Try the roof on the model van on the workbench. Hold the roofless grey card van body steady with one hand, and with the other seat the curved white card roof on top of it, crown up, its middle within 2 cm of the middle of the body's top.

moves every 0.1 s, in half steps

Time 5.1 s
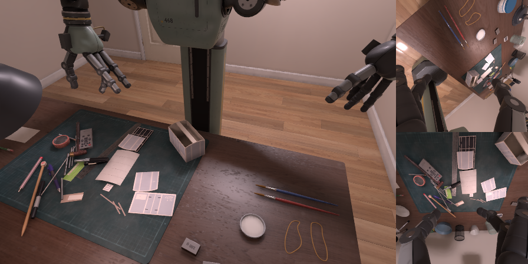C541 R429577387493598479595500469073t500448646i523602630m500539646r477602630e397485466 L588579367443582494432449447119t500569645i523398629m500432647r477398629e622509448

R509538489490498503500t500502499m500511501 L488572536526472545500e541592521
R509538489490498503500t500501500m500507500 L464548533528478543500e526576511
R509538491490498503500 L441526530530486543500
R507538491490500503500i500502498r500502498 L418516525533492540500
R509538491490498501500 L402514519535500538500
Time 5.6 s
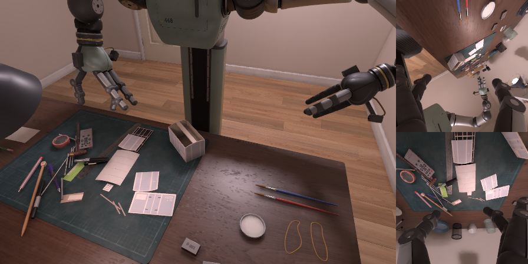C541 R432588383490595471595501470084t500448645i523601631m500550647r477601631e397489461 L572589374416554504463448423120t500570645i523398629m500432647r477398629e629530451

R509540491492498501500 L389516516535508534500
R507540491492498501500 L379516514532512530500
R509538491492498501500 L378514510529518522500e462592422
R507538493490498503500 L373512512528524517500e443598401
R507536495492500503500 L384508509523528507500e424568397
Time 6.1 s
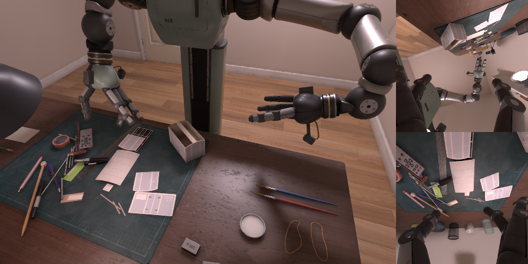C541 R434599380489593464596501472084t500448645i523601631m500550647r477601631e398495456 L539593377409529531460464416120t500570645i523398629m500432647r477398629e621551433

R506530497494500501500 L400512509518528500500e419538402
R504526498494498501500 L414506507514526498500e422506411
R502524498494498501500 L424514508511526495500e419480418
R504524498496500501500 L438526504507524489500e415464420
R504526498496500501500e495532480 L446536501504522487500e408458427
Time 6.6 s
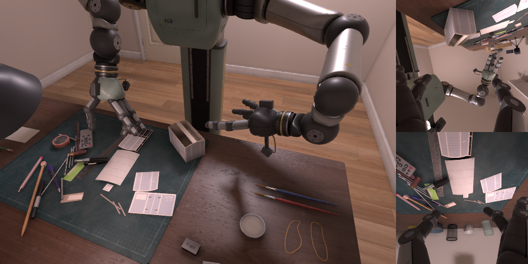C541 R436606378488591460596500472084t500448645i523601631m500550647r477601631e399499452 L519598378421529555439476425120t500570645i523398629m500432647r477398629e600552410

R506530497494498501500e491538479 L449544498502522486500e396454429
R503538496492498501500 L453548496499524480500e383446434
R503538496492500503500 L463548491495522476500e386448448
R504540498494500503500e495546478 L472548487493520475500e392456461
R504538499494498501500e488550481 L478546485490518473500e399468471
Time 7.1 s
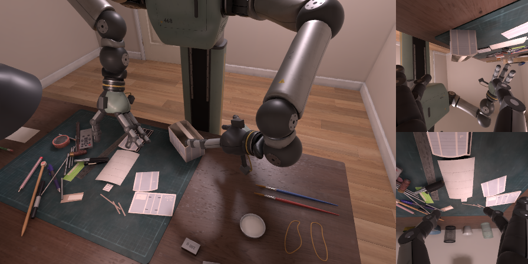C541 R437617376487588455596500473084t500448645i523601631m500550647r477601631e398509447 L509612375441544568421488440120t500570645i523398629m500432647r477398629e572539395

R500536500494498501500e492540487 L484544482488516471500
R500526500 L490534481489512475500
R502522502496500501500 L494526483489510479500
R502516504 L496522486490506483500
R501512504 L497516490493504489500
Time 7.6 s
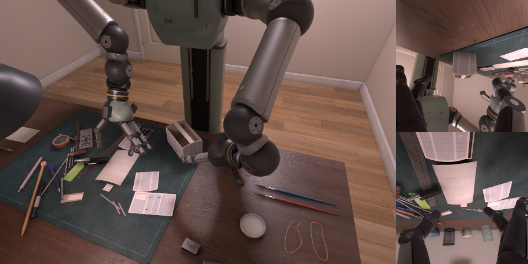C541 R437624376487587452597500474084t500448645i523601631m500550647r477601631e397516445 L507620369458560568414499448120t500570645i523398629m500432647r477398629e553536391

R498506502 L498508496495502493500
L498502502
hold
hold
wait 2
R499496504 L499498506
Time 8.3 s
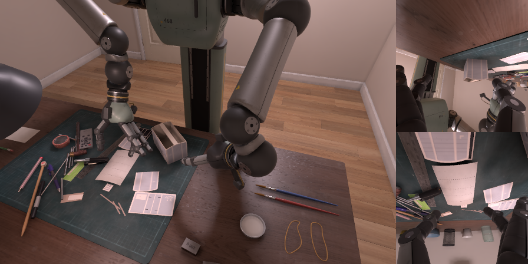C541 R437625376487587452597500474084t500448645i523601631m500550647r477601631e397516444 L507621369460562568414500449120t500570645i523398629m500432647r477398629e551536391

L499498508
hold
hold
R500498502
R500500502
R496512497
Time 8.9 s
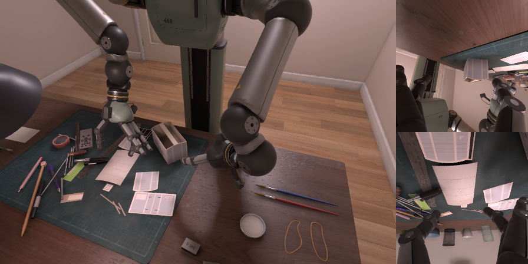C541 R437625376487587452597500474084t500448645i523601631m500550647r477601631e397516444 L507621369460562568414500449120t500570645i523398629m500432647r477398629e552536391

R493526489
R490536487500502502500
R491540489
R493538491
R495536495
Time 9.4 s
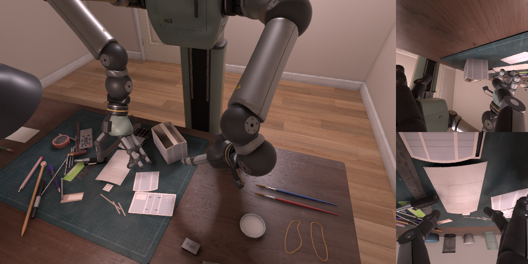C541 R435635372486587452596501473084t500448645i523601631m500550647r477601631e398524442 L507621369460562568414500449120t500570645i523398629m500432647r477398629e552536391

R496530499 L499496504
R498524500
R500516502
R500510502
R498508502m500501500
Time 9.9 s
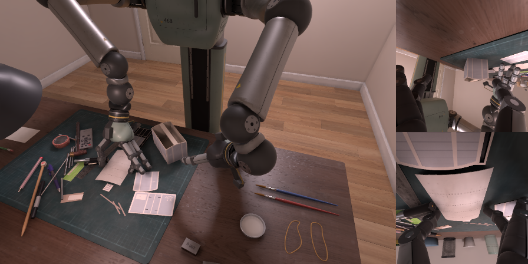C541 R435639372486586452596500473083t500448645i523601631m500549646r477601631e398528441 L507621369460562567414500449120t500570645i523398629m500432647r477398629e552535391

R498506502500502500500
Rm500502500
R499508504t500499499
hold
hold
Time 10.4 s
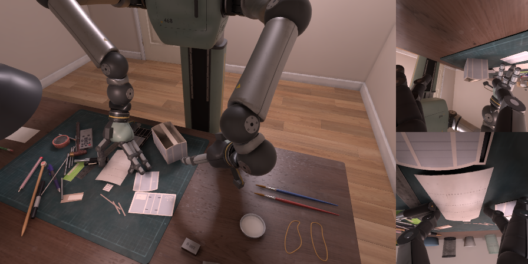C541 R435640372486586451596500473084t500448645i523601631m500550646r477601631e398528441 L507621369460562568414500449120t500570645i523398629m500432647r477398629e552536391

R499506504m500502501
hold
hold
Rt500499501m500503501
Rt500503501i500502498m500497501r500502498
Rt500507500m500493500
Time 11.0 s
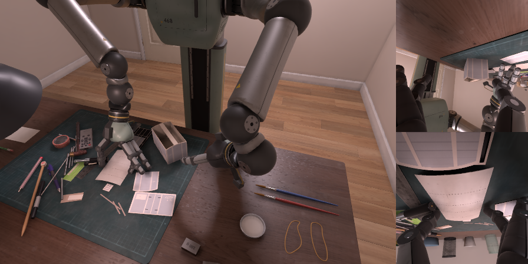C541 R435639372486586451596500473084t500448645i523601631m500550647r477601631e398528441 L507621369460562568414500449120t500570645i523398629m500432647r477398629e552536391

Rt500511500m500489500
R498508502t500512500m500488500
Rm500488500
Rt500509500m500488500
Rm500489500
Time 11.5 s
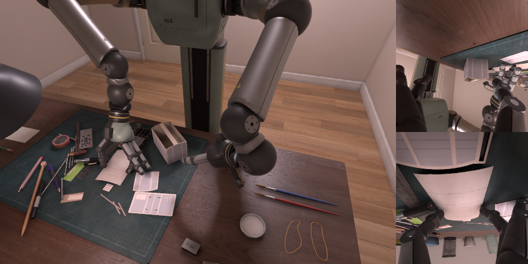C541 R435639372486586451596500473068t500456645i523600631m500542646r477600631e398528440 L507621369460562567414500449120t500570645i523398629m500432647r477398629e552536391

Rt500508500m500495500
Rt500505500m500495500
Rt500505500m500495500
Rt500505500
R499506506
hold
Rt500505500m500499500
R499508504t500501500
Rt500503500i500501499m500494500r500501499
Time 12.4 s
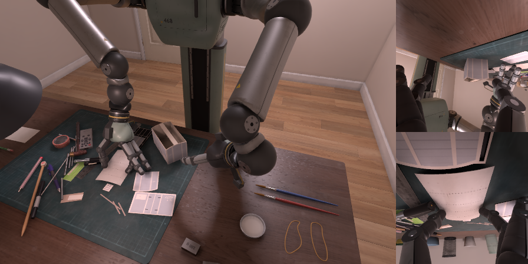C541 R435639372486586451596501473064t500459645i523600631m500541646r477600631e398528440 L507621369460562568414500449120t500570645i523398629m500432647r477398629e552536391

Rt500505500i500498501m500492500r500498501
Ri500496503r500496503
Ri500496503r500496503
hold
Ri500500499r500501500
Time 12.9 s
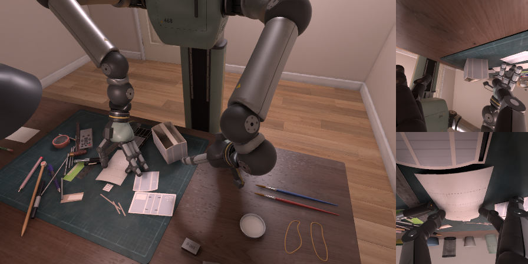C541 R435639372486586451596500473064t500458645i523593637m500540646r477592638e398528440 L507621369460562567414500449120t500570645i523398629m500432647r477398629e552536391

hold
hold
R502502504i500501499r500499500 L477506507t500496500m500502500
R508496503r500497502e500512498 L453514510t500492500m500506500
R512488500e498514498 L434524519t500489500m500509500
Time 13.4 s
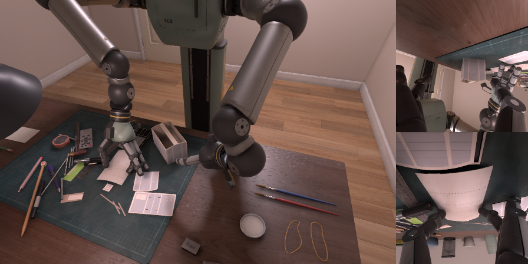C541 R436639372486587452596500473063t500459645i523590639m500540647r477592638e398529440 L500623370460562568414500449111t500565645i523398629m500436647r477398629e550538391

R510478501i500503498r500495503e496506501 L427530528t500490500m500511500
R506464501500498502500r500497502 L436534536500500500500t500492500m500511500
R504454503500494502500 L449536541t500494500m500511500
R513438508500486500500r500498501 L465532539t500495500m500511500
R526430517500476500500 L476526533t500494500m500511500
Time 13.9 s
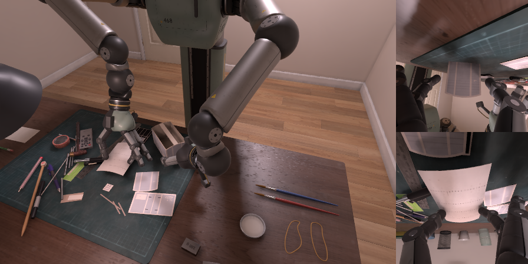C541 R439627372489587451598501480063t500459645i523593637m500540647r477588640e396525442 L486633379460561568414500449085t500555645i523398629m500452647r477398629e548547391

R548432528500464500500e487452522 L483520526t500493500m500511500
R565444536500456500500e490458519 L490514519t500492500m500510500
R578460542500454500500e499472510 Lt500492500m500505500
R586470545500454500500e504482503 L499500504t500491500m500504500
R589484547502456498500e512492496 Lt500502499
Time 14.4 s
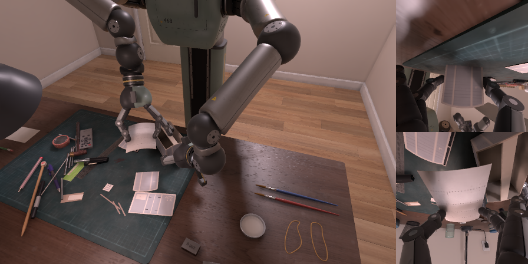C541 R460615383509587451598501521063t500459645i523594637m500540647r477587641e395514446 L484635382460562568414500449069t500547646i523398629m500460647r477398629e550550391

R586492545502458498500e517498492 Lt500501500i500505504m500509499r500505504
R578498540500462500500e519500490 Li500506505r500506505
R565502534500468500500e515504490 Lt500496500i500506505m500510499r500506505
R548508526500476500500e511508491 Lt500494500i500506505r500506505
R531510518500484498500 Lt500493500i500506505m500507499r500506505
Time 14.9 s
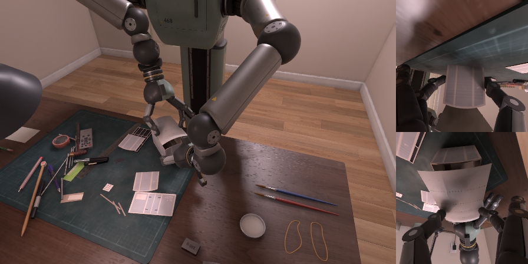C541 R478616391524587456587501549063t500459645i523594637m500540647r477587641e400514444 L484635382460562568414500449068t500550645i523405635m500464647r477405635e550551391

R515506510500492498500 Lt500494500i500507505r500507505
R505502505 Li500504503r500504503
Li500501500r500501500
Li500501500r500501500
hold
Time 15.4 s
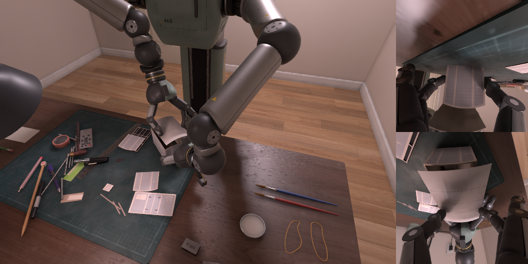C541 R479617392525587457586500551063t500459645i523594637m500540647r477587641e400515443 L484635382460562568414500449068t500549645i523410639m500463647r477410639e550551391

R494502503 Li500504502r500504502
R492504503500502500500
R492506503500504500500
R492506503
R494508503500502500500
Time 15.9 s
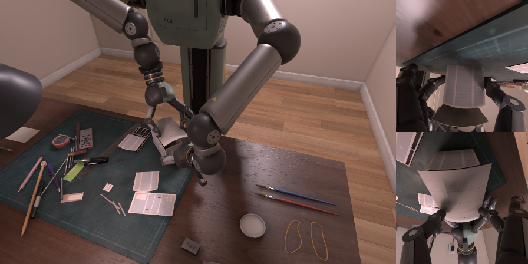C541 R478619392524587457587500549063t500459645i523594637m500540647r477587641e399516443 L484635382460562568414500449068t500549645i523413640m500463647r477413640e550551391

R494508503500502500500
R494510503
R496510502
R498508502
R498508502
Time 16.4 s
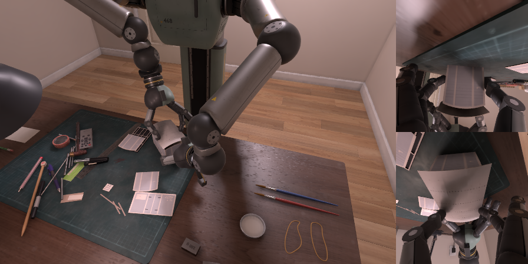C541 R477621392524587457587500548063t500459645i523594637m500540647r477587641e399518443 L484635382460562568414500449068t500549645i523413640m500463647r477413640e550551391

R498506502
R500506502500502500500
R500504502
R500504502
R500504502
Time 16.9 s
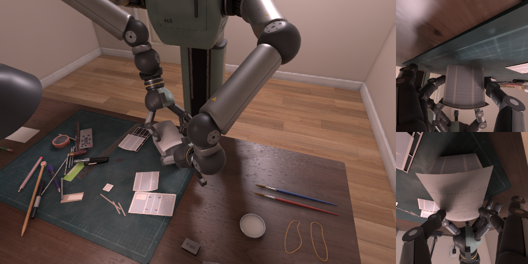C541 R477623392524587457588500548063t500459645i523594637m500540647r477587641e399519442 L484635382460562568414500449068t500549645i523413640m500463647r477413640e550551391

R500504502
R498498502
hold
hold
hold
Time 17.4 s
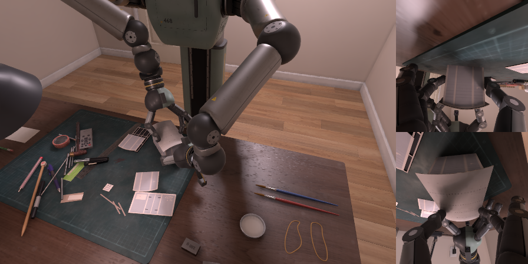C541 R477623392524587457588500548063t500459645i523594637m500540647r477587641e399520442 L484635382460562568414500449068t500549645i523413640m500463647r477413640e550551391

R500498502
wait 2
R500500502t500504499
Rt500499500i500502498m500499500r500504497
R498500502t500489500i500504496m500510500r500511493
Rt500482500i500508493m500517500r500513491
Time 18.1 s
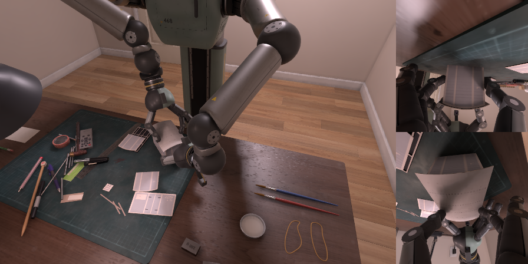C541 R477623392524587456588500548065t500458645i523593637m500540647r477590639e399520442 L484635382460562568414500449068t500549645i523413640m500463647r477413640e550551391

Rt500481500i500510492m500519500r500511491
R500500502t500485499m500513499r500506494
Rt500493499i500506495m500505499
Rt500498499i500504497
hold
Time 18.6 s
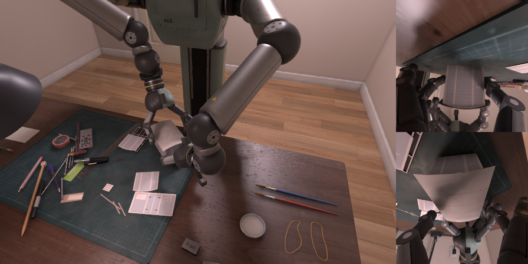C541 R477624392524587457588500548100t500441645i523602630m500558646r477598633e399520442 L484635382460562568414500449068t500549645i523413640m500463647r477413640e550551391

hold
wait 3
R498494502 Lt500497500m500504500
R498490502 Lt500499500m500501500
R499484504 Lt500501500m500499500
R499476506
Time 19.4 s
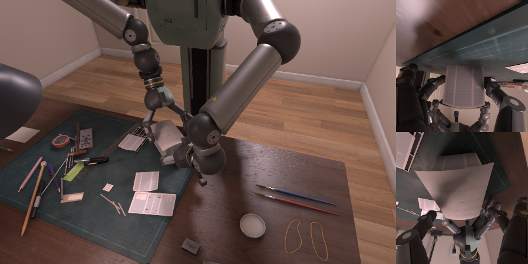C541 R477622392524587457588500548100t500440644i523601630m500558646r477598633e399519443 L484635382460562568414500449070t500550645i523413640m500462647r477413640e550551391

R497464508 Lt500502500m500499500
R495458511 L500496502t500502500m500499500
R494454513 L505490495t500506500i500499499m500495500r500499499
R492452515e490466519 L510480485t500508500i500492495m500488500r500492495
R490450519 L518466471t500510500i500488492m500485500r500488492
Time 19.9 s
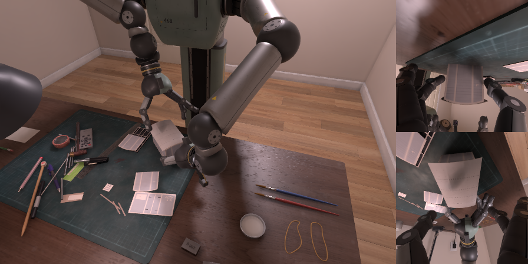C541 R475611395524587456588500548100t500440644i523601630m500558646r477598633e396511447 L486634380460561568414500449079t500554645i523412639m500457647r477412639e549549391

R489452522 L523454463t500511500i500488492m500484500r500488492
R487456524 L527444456t500512500i500492494m500487500r500492494
R485456526 L528438452t500507500i500495496r500495496
R487464526 L527440458t500503499i500497497m500496499r500497497
R489470524 L522448467t500498499
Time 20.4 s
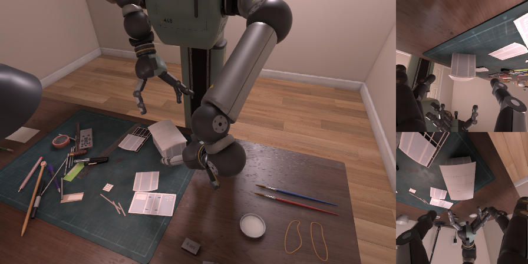C541 R472599401524587456588500548100t500440644i523601630m500558646r477598633e391504454 L493619367460562568414500449109t500566645i523399630m500440647r477399630e542537391

R492478519 L515462478
R494486513 L510474487t500497500i500499499r500499499
R497494506 L505486495
hold
hold
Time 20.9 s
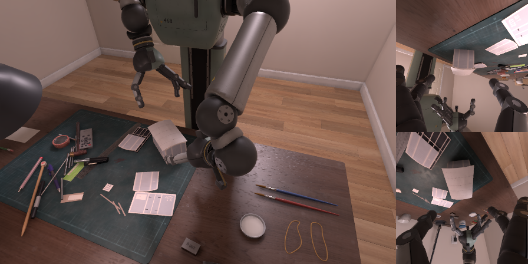C541 R471596403524587457588500548100t500440644i523601630m500558646r477598633e390502456 L495613363460562568414500449106t500563645i523398629m500439646r477398629e540534392

hold
hold
hold
hold
hold
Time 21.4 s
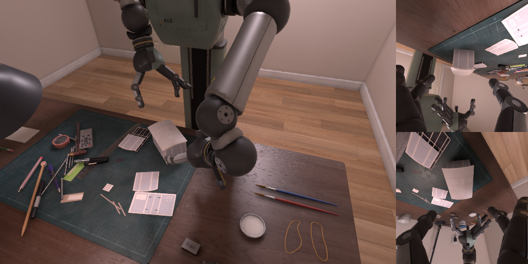C541 R471596403524587457588500548100t500440644i523601630m500558646r477598633e390502456 L495613363460562568414500449106t500563645i523398629m500439646r477398629e540534392

hold
hold
hold
hold
hold
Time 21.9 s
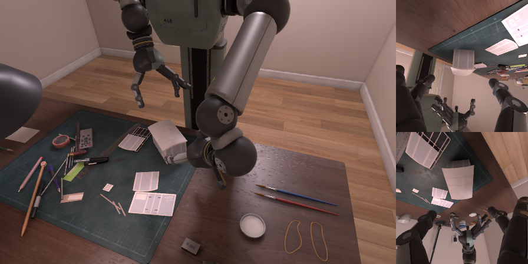C541 R471596403524587457588500548100t500440644i523601630m500558646r477598633e390502456 L495613363460562568414500449106t500563645i523398629m500439646r477398629e540534392

done
